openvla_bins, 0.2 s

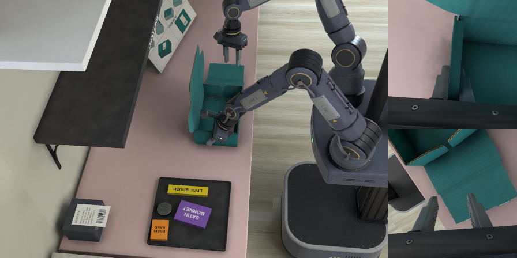R 155 -274 1844, 6 78 62, -81 -33 49, 43. L 61 44 1727, -37 52 77, 15 -78 60, 9. Base. Camera 1412, -7 -62 -78

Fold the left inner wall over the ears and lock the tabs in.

128 119 144 108 161 147 6 126 141 118 128 126 126 10 128 128 128
